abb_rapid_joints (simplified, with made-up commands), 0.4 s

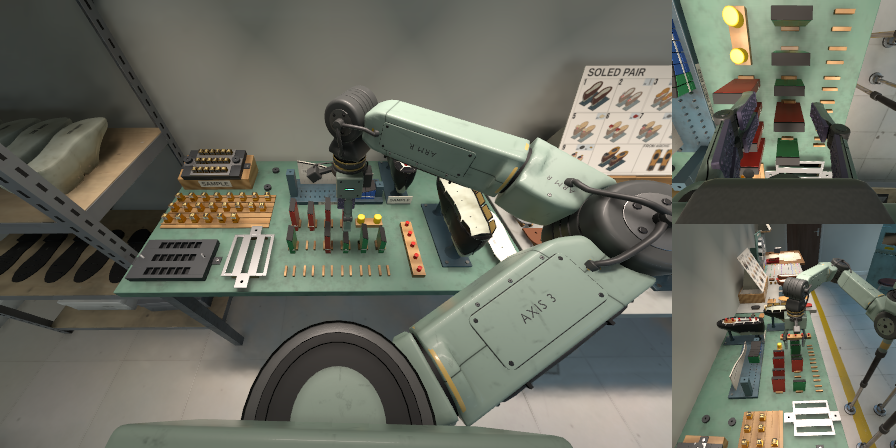R joints 68 106 -75 123 -69 93 -33, 608 -17 130, 1 0 -100, -100 -3 -1, 63. Torso joints 618. Base. Head 1 50. Camera 232 2 543, 64 1 -77, 2 -100 0
MoveAbsJ [67.6,105.9,-75.4,123.2,-69.3,92.8,-33.3], v10, fine, tool0;
g_MoveTo 62.6;
Set_torso [618.4];
Set_base [0.0,0.0,0.0];
Set_head [1.2,50.3];

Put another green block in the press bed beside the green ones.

MoveAbsJ [68.2,103.3,-79.9,126.6,-73.4,89.8,-31.9], v150, fine, tool0;
Set_base [0.0,-0.1,0.0];
